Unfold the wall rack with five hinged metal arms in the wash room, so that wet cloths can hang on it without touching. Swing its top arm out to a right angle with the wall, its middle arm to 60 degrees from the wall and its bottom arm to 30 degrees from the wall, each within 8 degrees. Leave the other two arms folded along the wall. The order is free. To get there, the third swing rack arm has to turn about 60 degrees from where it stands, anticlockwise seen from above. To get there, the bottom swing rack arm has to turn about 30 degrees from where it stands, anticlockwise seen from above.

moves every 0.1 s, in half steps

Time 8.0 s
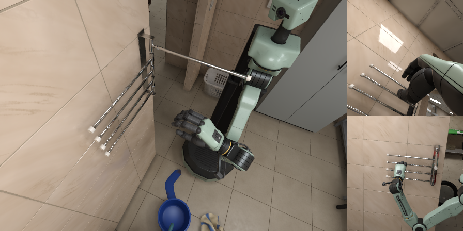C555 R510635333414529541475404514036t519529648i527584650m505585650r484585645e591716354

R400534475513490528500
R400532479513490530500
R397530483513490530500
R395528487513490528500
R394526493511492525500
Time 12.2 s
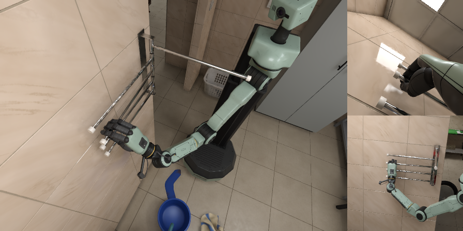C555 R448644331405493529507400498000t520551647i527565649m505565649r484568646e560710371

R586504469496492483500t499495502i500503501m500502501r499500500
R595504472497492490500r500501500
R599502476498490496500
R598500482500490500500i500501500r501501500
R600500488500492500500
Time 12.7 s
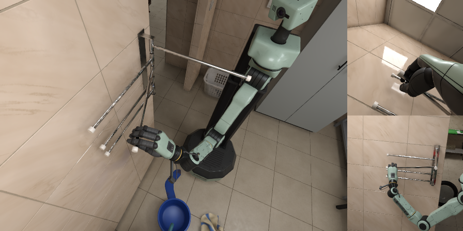C555 R474645324402500520500400500003t519545649i527568650m505567650r484568646e575722371

R601500495500492500500i500499500r500500499
R602498501500490502500i500499500
R602498507500490502500
R601498513500490500500
R601500519500492500500
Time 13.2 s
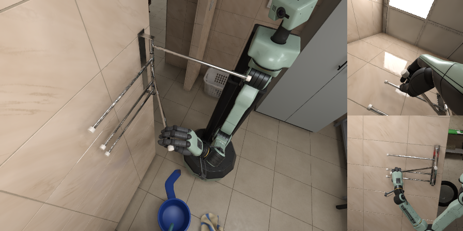C555 R502645325400501510499400500003t519545649i527567650m505567650r484569645e591732377

R600500525500492502500r500499500
R597500530500492502500
R587498533498492500500
R577498534498492500500
R565500533500494500500r500499500
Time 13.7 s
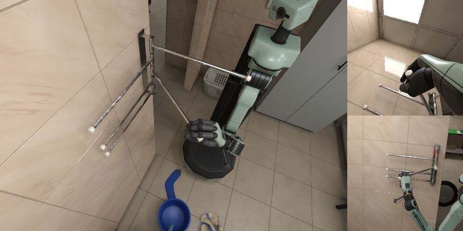C555 R526645333400501501499400500003t519545649i527567650m505567650r484568645e604739388

R553500530500496502500
R540500522500498502500
R526500517500498500500
R513500509
hold
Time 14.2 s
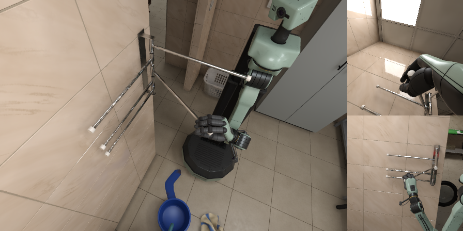C555 R535644338400500498500400499003t519545649i527567650m505567650r484568645e609742394

hold
hold
R505500474t501497500i500503500m500503500r500503500
R509502449t501494500i500506500m500507500r500507500
R508506422500502502500t500491500i500510500m500510500r500510500
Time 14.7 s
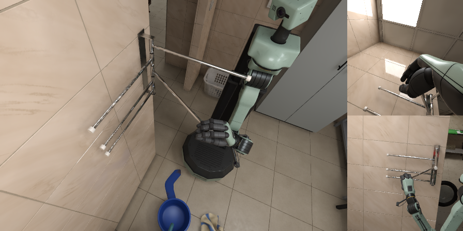C555 R536645330400500499500400500011t520541649i527571650m505572650r484572645e609741390

R500510405500504502500t500489500i500511500m500511500r500510500
R482520402500508502500t500489500i500511500m500511500r500511500
R462534407502512504500m500507500
R439546427501514506500
R421552447501516506500t500498500
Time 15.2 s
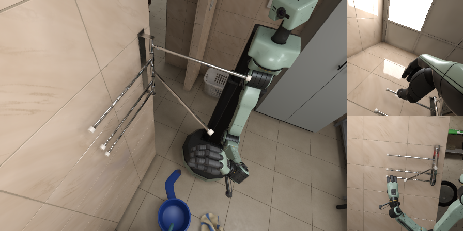C555 R526653307401495510505400499036t519529649i527584650m505584650r484585645e605734375

R410556472501516506500
R407556490502514504500
R405554506502514504500
R404550516502514504500
R405548526502512502500
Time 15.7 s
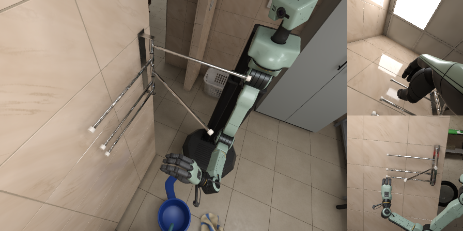C555 R500668308404489525511401497037t519528649i527584650m505584650r484585645e593729371

R404544532502510502500
R405540538500508502500
R407536542500508502500
R407532544500506502500
R405526546500504500500
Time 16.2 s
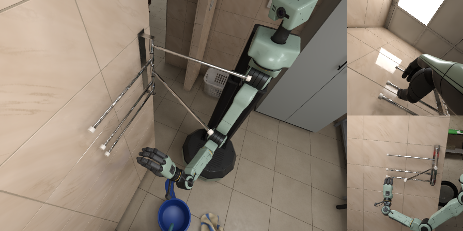C555 R474678319406486532514401496037t519528649i527584650m505584650r484585645e580725373

R404518548
R404512548
R407504544500500500500
R413498539
R424496530
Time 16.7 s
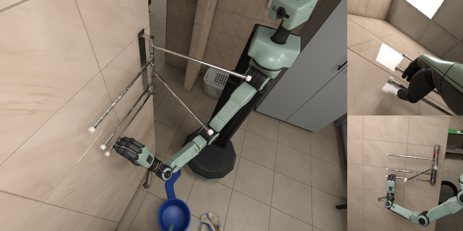C555 R449679331407485532514401496037t519528649i527584650m505584650r484585645e566717374

R437494524500500498500
R454492517
R468494513
R483498506
R494500501
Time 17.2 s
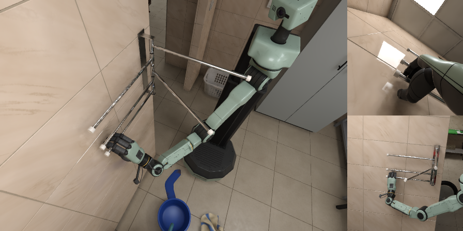C555 R439678335406486533513401496037t519528649i527584650m505584650r484585645e558711374

hold
hold
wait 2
Rt500504500i500496500m500496500r500497500
Rt500506500i500494500m500495500r500495500
Rm500495500r500495500
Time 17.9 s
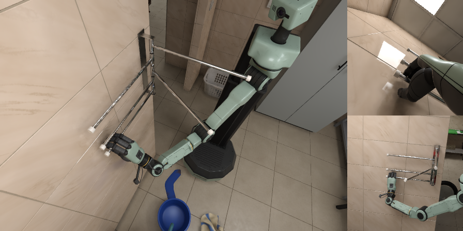C555 R439678335406486532513401496028t519532649i527580650m505580650r484581645e558711374

Rt500505500i500494500m500495500r500495500
Rt500504500i500494500m500495500r500495500
Rt500504500i500494500m500495500r500495500
Rt500504500i500494500m500495500r500495500
Rt500505500i500494500m500495500r500495500
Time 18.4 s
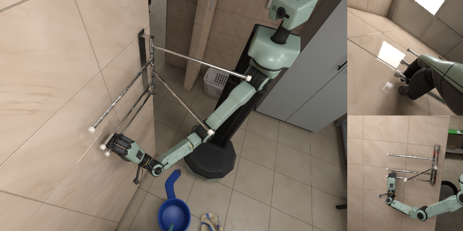C555 R439678335406486532513401496014t520539649i527571650m505573650r484574645e558711374

Rt500505500m500495500r500495500
Rt500505500m500495500r500495500
Rt500502499i500498499m500499499
Rt500508498i500495498m500498499
R508500497t500501500i500499500
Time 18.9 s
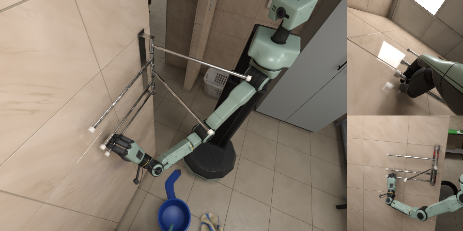C555 R439678335406486533513401496000t520547648i527565649m505568649r484568645e558711374

R521500488500500498500t500505499i500498500m500498500
R538502480499500492500t501507498i500496499m500497500
R553502473495500487500t500498501i500502501m500500501
R570504469494500485500i500502500
R582504466496500485500i500502500
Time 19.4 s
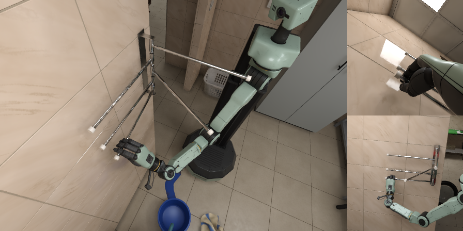C555 R453679328405497532503400499002t520546649i527567650m505566650r484569646e567718374

R590502469497500490500i500501500m500501500
R591500475
R586500481i499500500
R580500488i500499500
R569500491r500499499
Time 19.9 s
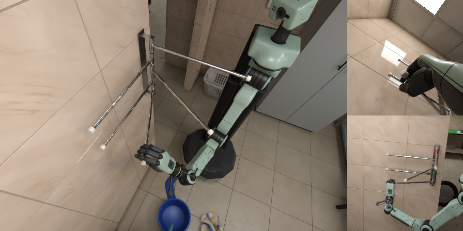C555 R476680323405501532499400500003t520545649i527568650m505567650r484569646e582727375

R559500496
R546500499r500499500
R536500500r500499500
R522500500
hold
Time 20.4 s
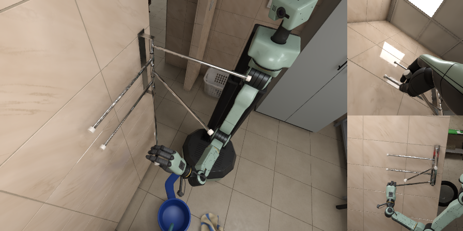C555 R487680323405500532500400500003t520545649i527567650m505567650r484568645e589731377

hold
hold
R497500476t500497500i500503500m500503500r500502500
R493498451t500494500i500506500m500507500r500507500
R496500427t500491500i500509500m500510500r500510500
R505500412t500489500i500511500m500511500r500510500
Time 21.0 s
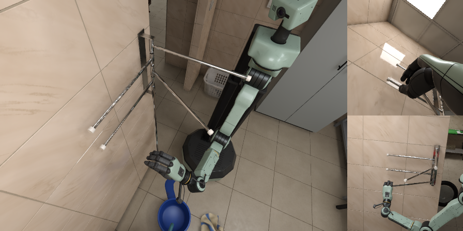C555 R485680313406500533500400500015t520539649i527573650m505574650r484574645e586726370

R528500408t500489500i500511500m500511500r500511500
R551498413t500489500i500511500m500511500r500511500
R574498429t500489500i500511500m500511500r500512500
R588498447t500488500i500511500m500511500r500511500
R590500465t500488500i500511500m500510500r500511500
